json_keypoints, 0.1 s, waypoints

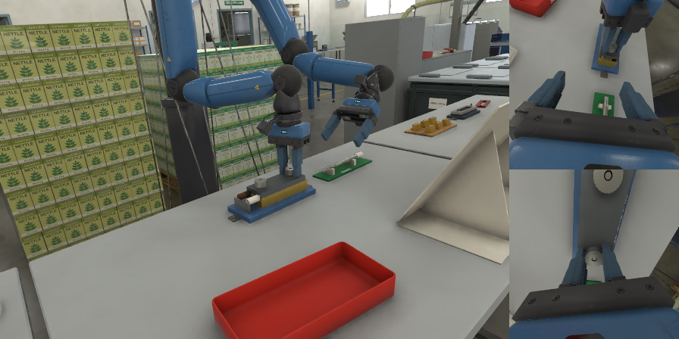R 366 -242 69, 0 -1 -100, -99 13 0, 29. L 469 -116 125, -33 -74 -59, -91 40 0, 94. Base. Camera 667 -1016 390, -43 83 -35, 90 43 -8
{"right": {"points": [366.9, -240.8, 188.9, 390.5, -244.7, 68.9, 342.4, -238.4, 69.0]}, "left": {"points": [508.1, -26.7, 195.1, 416.6, -92.5, 124.8, 520.9, -138.6, 124.6]}, "base": [0.0, 0.0, 0.000]}

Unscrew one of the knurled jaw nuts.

{"right": {"points": [368.8, -240.5, 188.4, 388.6, -237.6, 68.4, 348.8, -243.1, 68.5]}, "left": {"points": [509.4, -26.9, 194.6, 418.2, -92.9, 124.0, 522.6, -138.9, 124.3]}, "base": [0.4, 0.4, 0.000]}
